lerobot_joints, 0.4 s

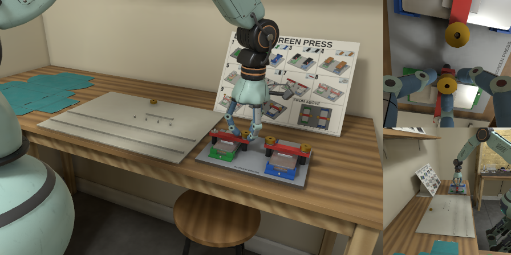R joints 35 44 89 6 42 161, 446 -326 68, 1 0 -100, -94 34 -1, 32, tips 0 -24 146, 21 11 146, -21 12 146. Torso joints 289. Base. Camera -289 -496 424, 83 37 -42, 42 -91 3
{"j1.pos": 35.1, "j2.pos": 43.6, "j3.pos": 88.9, "j4.pos": 6.3, "j5.pos": 41.6, "j6.pos": 160.5, "grip.pos": 22, "thumb_x.pos": 0.0, "thumb_y.pos": -23.9, "thumb_z.pos": 146.5, "index_x.pos": 20.7, "index_y.pos": 11.5, "index_z.pos": 146.2, "middle_x.pos": -20.5, "middle_y.pos": 11.8, "middle_z.pos": 146.3, "t1.pos": 289.4, "forward.pos": 0.0, "left.pos": 0.0, "turn_left.pos": 0.0}

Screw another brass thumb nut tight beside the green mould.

{"j1.pos": 34.9, "j2.pos": 43.5, "j3.pos": 88.8, "j4.pos": 5.8, "j5.pos": 41.8, "j6.pos": 114.8, "grip.pos": 22, "thumb_x.pos": 0.0, "thumb_y.pos": -23.5, "thumb_z.pos": 146.5, "index_x.pos": 20.9, "index_y.pos": 11.7, "index_z.pos": 146.2, "middle_x.pos": -20.1, "middle_y.pos": 11.4, "middle_z.pos": 146.2, "t1.pos": 289.4, "forward.pos": 0.1, "left.pos": 0.0, "turn_left.pos": 0.0}
